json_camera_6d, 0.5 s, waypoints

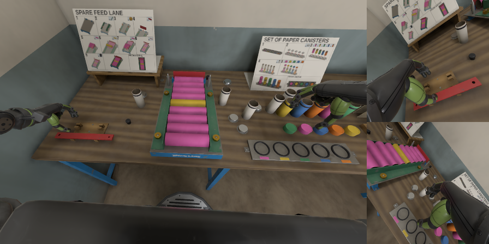R 367 -24 401, 0 58 82, -37 -76 53, 70, tips 15 4 124, 24 89 125, 6 90 125, -10 40 66, -21 39 59. L -479 0 575, 8 49 87, 4 87 -49, 54, tips 15 -12 124, 24 -81 125, 7 -81 125, -10 -40 66, -22 -39 60. Base. Head 3 55. Camera 608, 0 -58 -82
{"right": {"position": [0.367, -0.024, 0.401], "rotation": [-0.930, 0.299, -0.213, -0.367, -0.761, 0.535], "gripper": 0.070, "thumb": [0.015, 0.004, 0.124], "index": [0.024, 0.089, 0.125], "middle": [0.006, 0.090, 0.125], "ring": [-0.010, 0.040, 0.066], "little": [-0.021, 0.039, 0.059]}, "left": {"position": [-0.479, 0.000, 0.575], "rotation": [0.996, -0.074, -0.053, 0.038, 0.869, -0.493], "gripper": 0.054, "thumb": [0.015, -0.012, 0.124], "index": [0.024, -0.081, 0.125], "middle": [0.007, -0.081, 0.125], "ring": [-0.010, -0.040, 0.066], "little": [-0.022, -0.039, 0.060]}, "base": [0.000, 0.000, 0.000], "head": [0.051, 0.958]}

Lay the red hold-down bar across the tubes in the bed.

{"right": {"position": [0.366, -0.024, 0.401], "rotation": [-0.930, 0.299, -0.212, -0.366, -0.761, 0.536], "gripper": 0.071, "thumb": [0.014, 0.004, 0.124], "index": [0.024, 0.090, 0.125], "middle": [0.006, 0.089, 0.125], "ring": [-0.010, 0.040, 0.066], "little": [-0.021, 0.039, 0.060]}, "left": {"position": [-0.489, 0.038, 0.620], "rotation": [0.999, 0.035, -0.026, -0.043, 0.872, -0.488], "gripper": 0.052, "thumb": [0.015, -0.013, 0.125], "index": [0.023, -0.081, 0.125], "middle": [0.007, -0.081, 0.125], "ring": [-0.010, -0.040, 0.067], "little": [-0.021, -0.039, 0.059]}, "base": [0.000, 0.000, 0.000], "head": [0.051, 0.957]}
